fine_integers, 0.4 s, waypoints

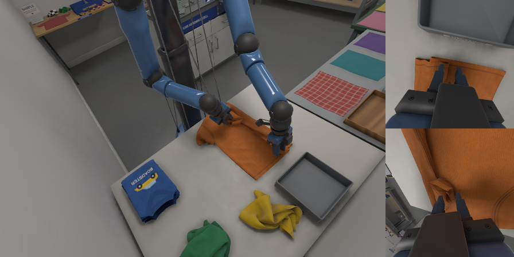R 346 -37 53, 0 48 -88, 0 -88 -48, 30. L 621 0 41, 19 0 -98, 0 -100 0, 30. Base. Camera 798 -467 796, -56 28 -78, 61 78 -16
34597,-3685,5302,-26409,-67,-10,2997,62149,43,4051,31270,18,2974,2954,0,0,0

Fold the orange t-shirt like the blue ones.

34614,-2474,9208,-28740,-32,-37,2997,61308,-2,8191,31299,16,2836,2954,1,8,1
